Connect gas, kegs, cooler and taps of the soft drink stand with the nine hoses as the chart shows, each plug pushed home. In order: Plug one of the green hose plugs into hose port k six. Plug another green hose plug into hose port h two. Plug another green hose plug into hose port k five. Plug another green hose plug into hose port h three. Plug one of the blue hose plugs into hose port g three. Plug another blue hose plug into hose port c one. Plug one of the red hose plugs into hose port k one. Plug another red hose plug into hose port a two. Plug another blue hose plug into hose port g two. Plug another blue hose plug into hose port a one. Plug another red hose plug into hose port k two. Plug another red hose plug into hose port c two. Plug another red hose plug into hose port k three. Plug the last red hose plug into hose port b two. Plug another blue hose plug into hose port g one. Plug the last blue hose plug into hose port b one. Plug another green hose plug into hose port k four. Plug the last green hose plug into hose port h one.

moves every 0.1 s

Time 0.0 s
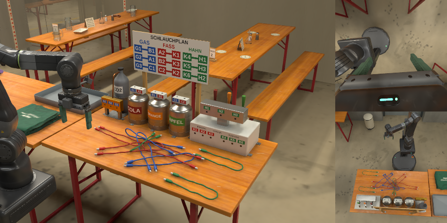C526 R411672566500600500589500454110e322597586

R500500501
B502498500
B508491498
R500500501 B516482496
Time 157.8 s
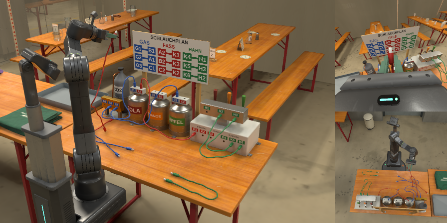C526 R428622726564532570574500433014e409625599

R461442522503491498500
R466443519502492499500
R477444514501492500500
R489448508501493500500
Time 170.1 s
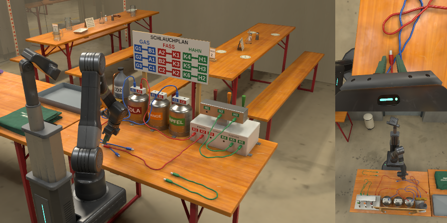C526 R411771700460590515534500594026e415637648

R501515499
R500509499
R500505499
R500502499
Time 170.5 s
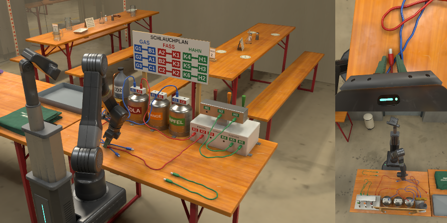C526 R411776700460590515534500594026e416639653

hold
hold
R499499497
R498499494
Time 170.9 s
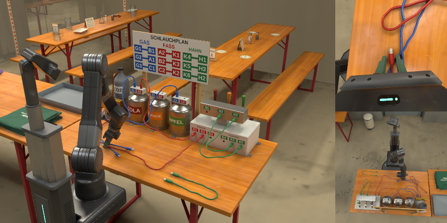C526 R411776699460590515534500594026e416639653

R497499490
R496500488
R497500490
R498500494
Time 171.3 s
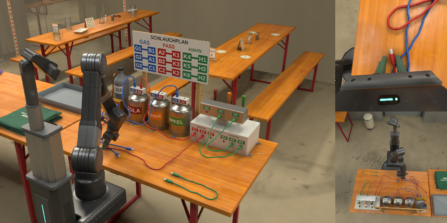C526 R410776695460590515534500594026e415638651

R499501498
R500502500
R501503501
R501504501
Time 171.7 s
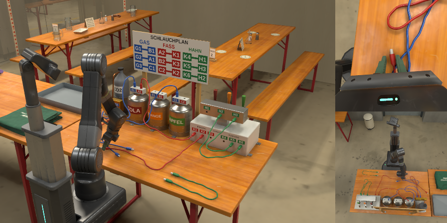C526 R410777696460590515534500594026e416639652

hold
hold
R500500499
hold
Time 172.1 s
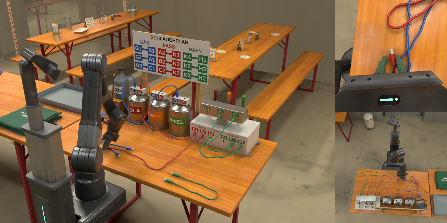C526 R410778696460590515534500594026e416639652

R500500499500500500474
hold
hold
hold
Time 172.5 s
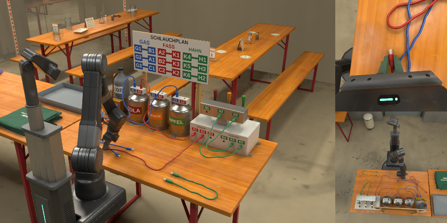C526 R410778696460590515534500594015e416639653

hold
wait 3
R500489498
R499478497
R497465492
